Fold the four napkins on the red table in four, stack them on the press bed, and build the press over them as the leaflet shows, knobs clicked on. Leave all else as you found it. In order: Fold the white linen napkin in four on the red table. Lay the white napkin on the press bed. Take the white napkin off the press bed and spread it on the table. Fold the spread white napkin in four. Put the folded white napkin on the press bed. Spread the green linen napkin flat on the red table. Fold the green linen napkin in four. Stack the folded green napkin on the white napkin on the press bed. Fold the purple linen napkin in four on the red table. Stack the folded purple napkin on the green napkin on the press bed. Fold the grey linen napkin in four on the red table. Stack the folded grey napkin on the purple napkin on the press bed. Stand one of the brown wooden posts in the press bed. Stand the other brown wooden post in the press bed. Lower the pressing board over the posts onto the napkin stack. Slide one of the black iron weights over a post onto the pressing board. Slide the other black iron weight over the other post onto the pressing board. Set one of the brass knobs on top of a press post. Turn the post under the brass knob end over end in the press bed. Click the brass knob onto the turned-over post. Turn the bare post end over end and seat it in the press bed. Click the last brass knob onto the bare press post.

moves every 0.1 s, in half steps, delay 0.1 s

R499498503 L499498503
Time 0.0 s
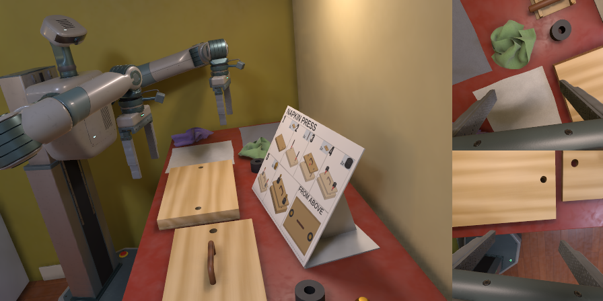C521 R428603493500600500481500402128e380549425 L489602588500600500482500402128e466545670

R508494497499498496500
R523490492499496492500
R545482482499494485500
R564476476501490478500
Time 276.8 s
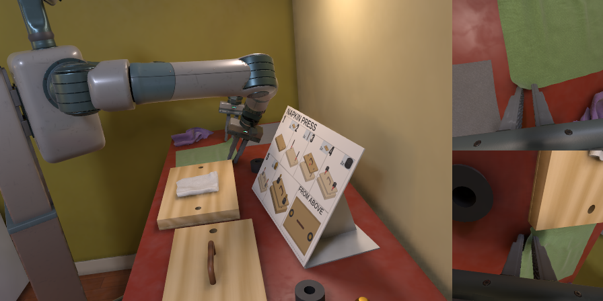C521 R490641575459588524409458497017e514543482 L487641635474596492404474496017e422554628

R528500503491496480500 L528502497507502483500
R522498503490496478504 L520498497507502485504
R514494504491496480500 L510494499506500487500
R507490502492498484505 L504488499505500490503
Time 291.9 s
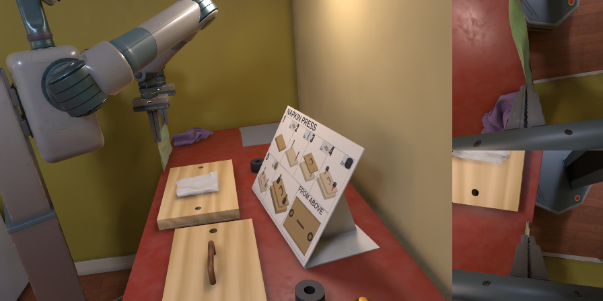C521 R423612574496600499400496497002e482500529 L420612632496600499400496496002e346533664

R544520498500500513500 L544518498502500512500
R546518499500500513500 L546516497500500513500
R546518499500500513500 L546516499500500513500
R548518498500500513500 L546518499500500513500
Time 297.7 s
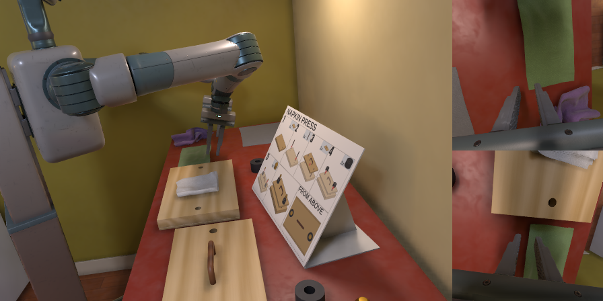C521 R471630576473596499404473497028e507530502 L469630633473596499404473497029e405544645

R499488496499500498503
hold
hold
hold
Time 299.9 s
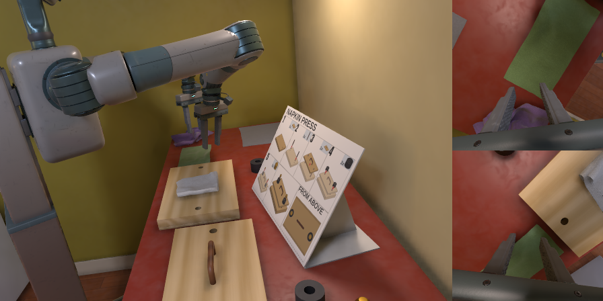C521 R471623576485599508428495431049e509524498 L449623632500600494428496431049e368539661

R496496499511458501503 L468496494501456491503
R492500503508458506500 L467500490500456494500
R492498507508458510500 L466498488501456496500
R487500511506456513500 L468500486499456496500
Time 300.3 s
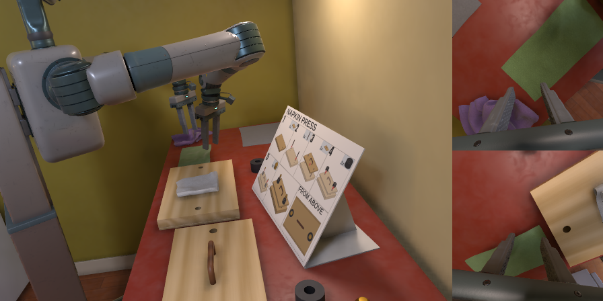C521 R470623577483598510447499415052e510526496 L444623631507600496447500415052e360540663

R486502513505456513500 L468500481499456496500
R486500520505456513500 L469502479499456496500
R485502524504456511503 L472502474499458496503
R484502527506456511500 L479502471499458496500
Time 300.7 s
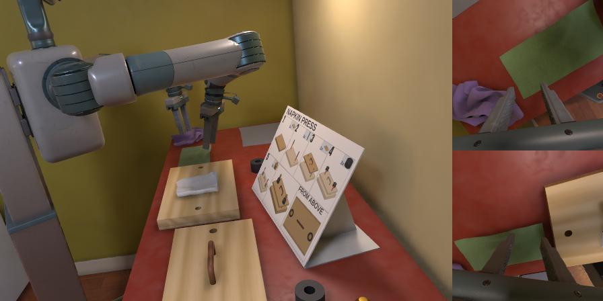C521 R468623580473596507470498405053e509532499 L439624629510599498470501405052e355541663

R483504529506458511500 L484502467499458496500
R482504534505464509500 L491504463497464499500e512508498
R485508541502474506500e474524553 L497506454499472498500e522506497
R482512553501482504500e464520567 L501510441500482500500
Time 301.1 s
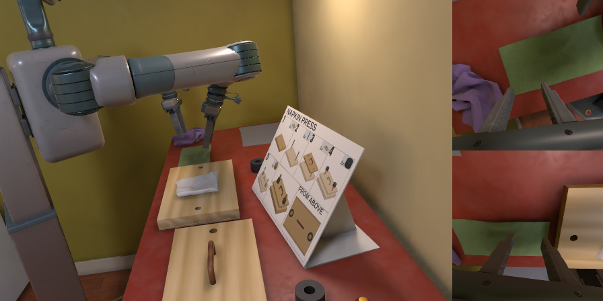C521 R465624585466594502492500400055e506538505 L436624624512599499493500400055e355542663

R484516563501486502500e458522569 L501514428500486500500
R482518570502490499500 L502518419500490500500
R482516572502492499500 L504518418500492500500
R485514562502494499500 L502514427500494500500
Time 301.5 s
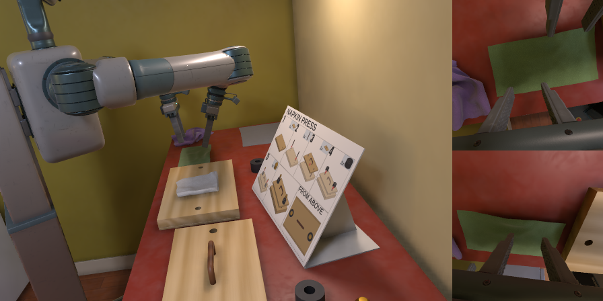C521 R463627596465594499501500400055e498541517 L437627612512599501501500400055e363545662

R487512549 L501512442
R493508528 L500506464498496501500
R496502512501498497500
R499498503
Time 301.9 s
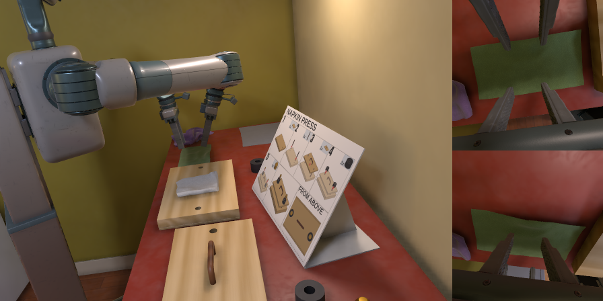C521 R461629604465594499503500400055e494544523 L437629604512599501504500400055e368548660

L501498496500500500500
R499498498500500500500
hold
hold
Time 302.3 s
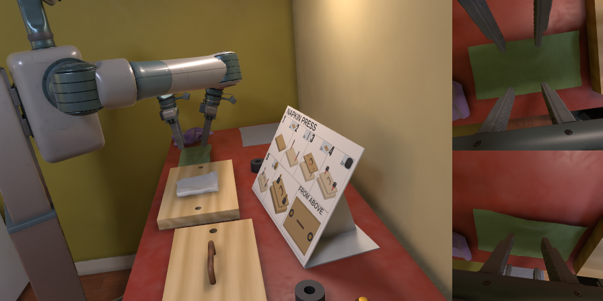C521 R461629605466594499504500400055e493543524 L437629604512599500504500400055e369548660

L499498496
hold
R501496496
hold
hold
R501498496
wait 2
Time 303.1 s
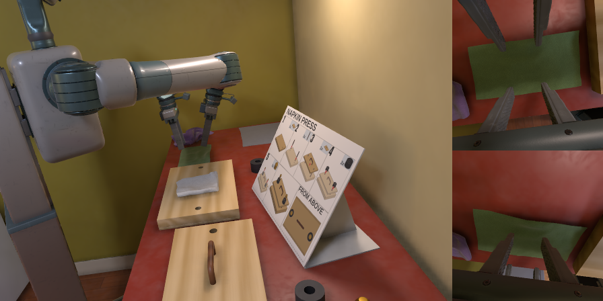C521 R461629604466594499503500400055e494543523 L437629603512599500504500400055e369548660

R499504496 L501504497
R499512498 L502512499
R499524498 L504524499
R497532499 L504532501
R497536499 L504536499
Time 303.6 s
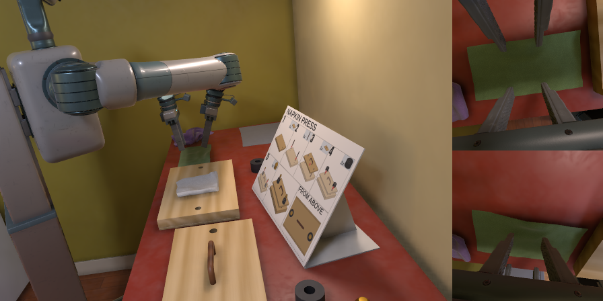C521 R461632604466594499504500400055e493546524 L438632604512599500504500400055e369550660

R499536498 L502536499
R499534498 L499534498
R499532498 L499530498
R499526498 L499524498
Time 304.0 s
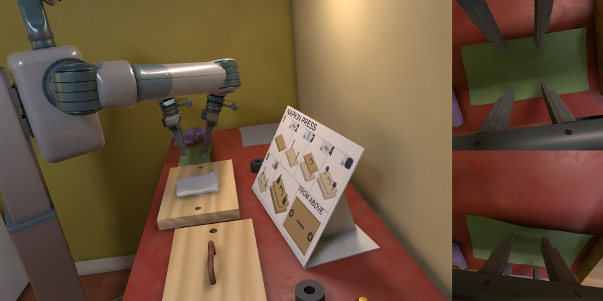C521 R461638604466594498504500400055e492550524 L438638604512599500504500400055e369554659

R499518498 L499520498
hold
R499504496
hold
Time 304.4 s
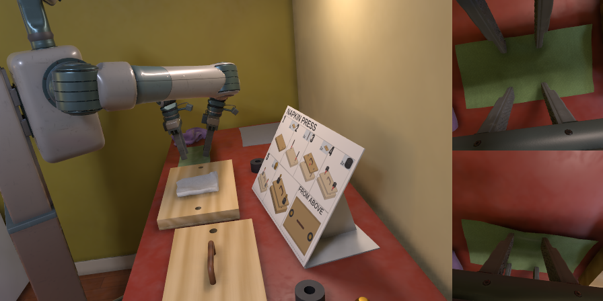C521 R461641605466594499504500400055e491551525 L438641604512599500504500400055e369555659

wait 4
L501498496
hold
hold
hold
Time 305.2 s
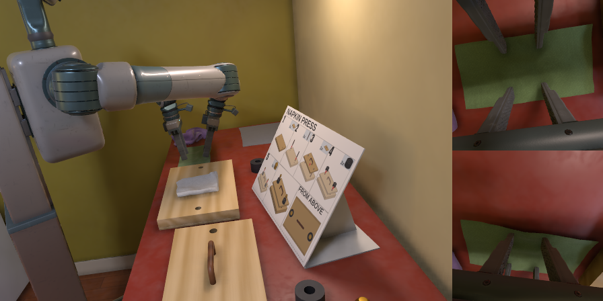C521 R461642604466594499504500400055e491552525 L438642604512599500504500400055e369555659

hold
R499500498 L499502498
R499504498 L499504498
R499506496 L499506498
R499506496 L499508498
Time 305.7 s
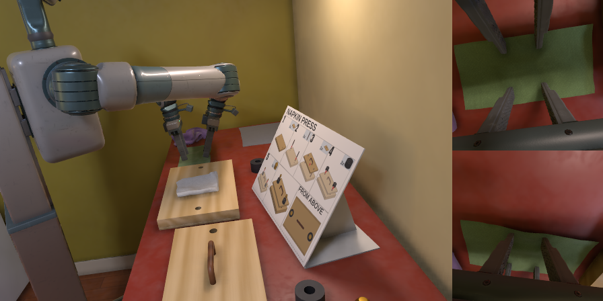C521 R461642605466594499504500400055e491552525 L438642604512599500504500400055e369556659

R499506496 L499508496
R499506498 L499508496
R499506498 L499508498
R499506498500500500494 L499508498502500499494
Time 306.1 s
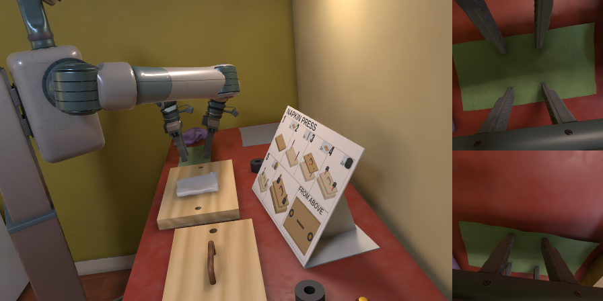C521 R461643605466594499503500400055e491553525 L438643604512599501504500400055e369557659

hold
hold
hold
R499506496500500500495 L499506498500500500495
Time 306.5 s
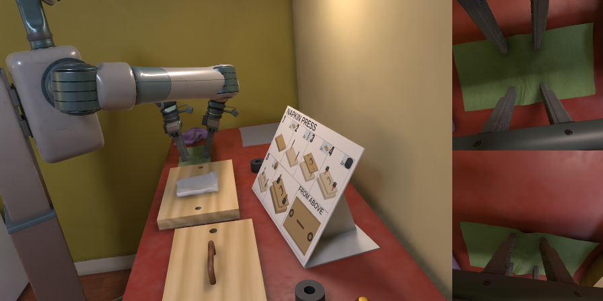C521 R461643605466594499503500400049e490553525 L438643604512599501504500400049e369557659

hold
R499504496500500500495 L500506500500500500495
hold
R501504496500500500494 L500506500500500500494
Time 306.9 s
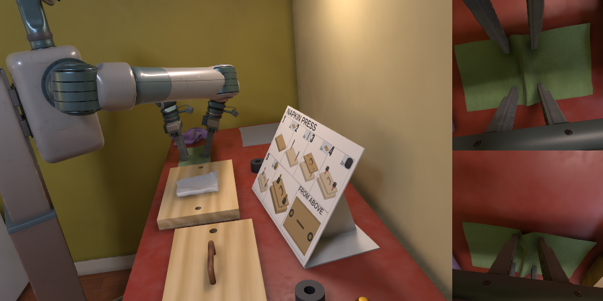C521 R461643605466594499503500400040e491553525 L438643604512599500504500400039e369557659

hold
R501506496500500500495 L499504498500500500495
hold
R499504496500500500495 L499504498500500500495
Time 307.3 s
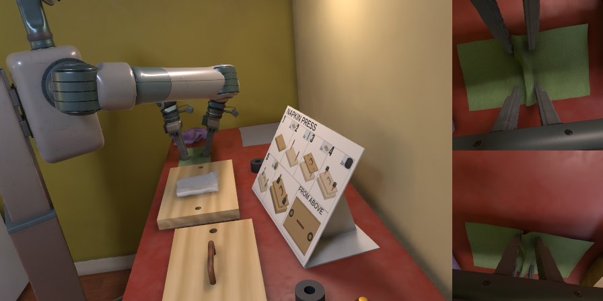C521 R461643605465594499503500400029e491553525 L438643604512599500504500400029e369557659

L499506498
R499504498500500500494 L499506498500500500494
hold
R499506498500500500495 L499506498500500500495
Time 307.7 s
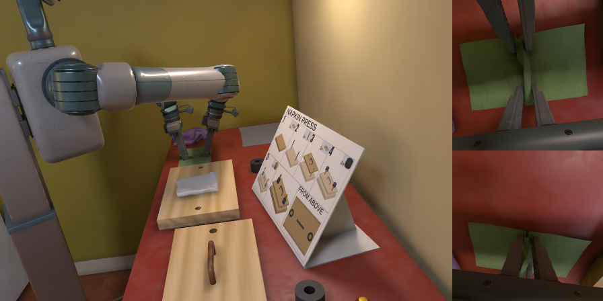C521 R461643605465594499503500400018e491553525 L439643604512599500504500400019e369557659

hold
R501504496499500498493 L499504498500500500493
R501504496499500498493 L499506498500500500493
R501506496500500500495 L499506498500500500495
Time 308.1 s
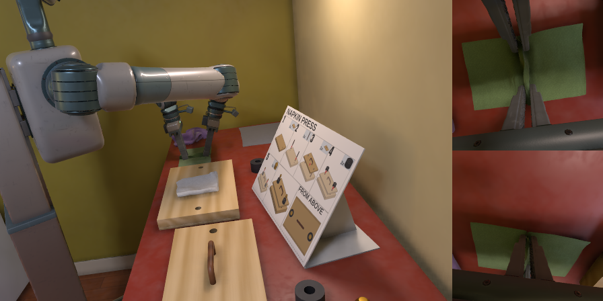C521 R461643605466594499503500400009e491553525 L439643604512599500504500400010e369557659

R499504496500500500495 L499506498500500500495
hold
R501506496
L497504499
hold
R501504496
L499506498
hold
R501506496
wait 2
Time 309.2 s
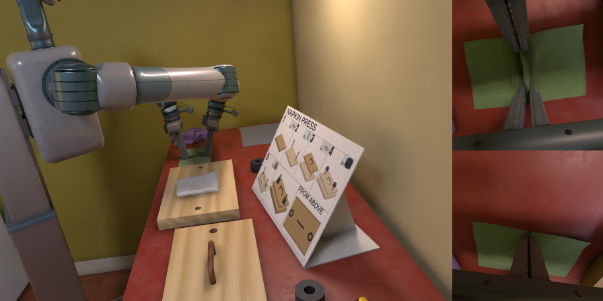C521 R461643605465594499503500400003e491553525 L439643604512599500504500400008e369557659

R501504496
hold
hold
R501506496
hold
hold
R501504496
hold
hold
R501506496
hold
hold
R501504496 L497504499
hold
L497506499
R501506496
hold
hold
R501504496
hold
hold
R501506496
hold
hold
R501504496
hold
hold
R501506496
hold
hold
R501504496
hold
hold
R501506496
hold
hold
R501504496
hold
R501506496
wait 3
R501504496 L497504499
R501502496499498498500 L497500497
R501500496
L497498499
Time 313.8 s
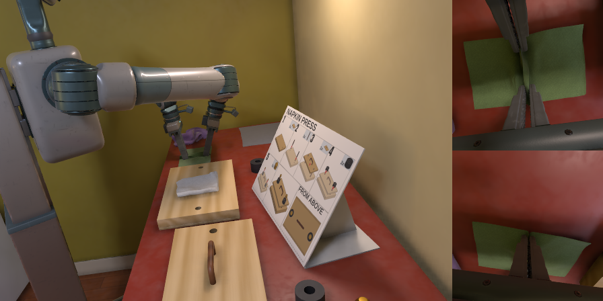C521 R461643605466594499504500400003e490553525 L439643604513599500504500400008e369557659

L497496499
hold
R501500496
hold
hold
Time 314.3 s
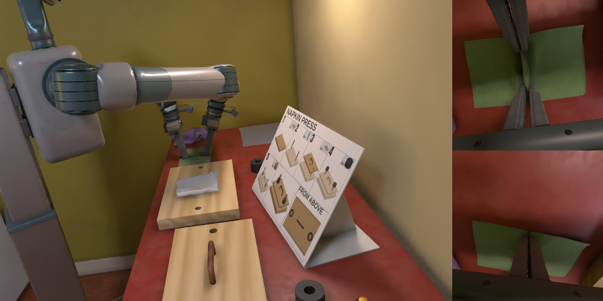C521 R461643605466594498504500400003e491553525 L438643604512599500504500400008e369556659

R501490496 L499490496
R501478496 L499478496
R501462496 L499462498
R501450496502500499500 L499452498501500502500
R499444498 L501446497
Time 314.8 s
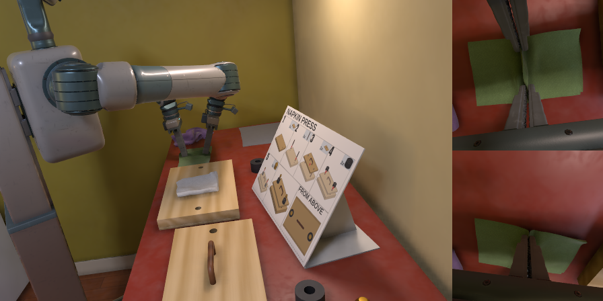C521 R461638604466594498504500400003e492550524 L438638604512599500504500400005e369554659

R499442498 L503444497
R499442498 L503442497501500502490
R503442497 L505440496
R505440496 L506442498
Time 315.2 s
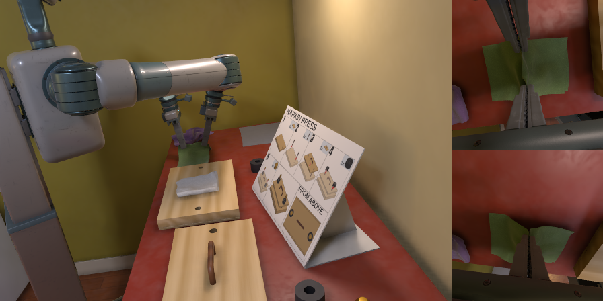C521 R461629605466594499504500400003e494544523 L439629604512599500504500400002e370549660

R507440496 L509440497
R511440494 L511442494e513462502
R513442494 L513442494
R516446492 L516446492
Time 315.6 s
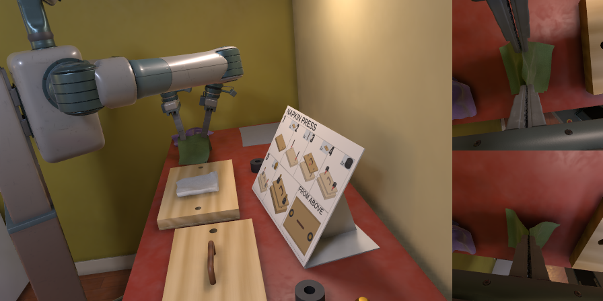C521 R463620604466594499504500400003e495538522 L441620604511599501504500400002e372543660

R519448493 L518450492
R526454489 L525454492
R532458489 L530458490
R535464486 L536462488
